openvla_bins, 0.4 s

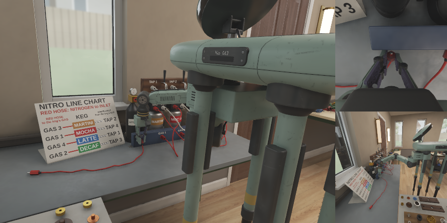R -149 160 1237, -9 94 33, 87 -8 48, 17. Base. Camera 1271, 5 -97 -25

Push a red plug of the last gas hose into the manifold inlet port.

130 129 123 128 128 128 1 128 128 128
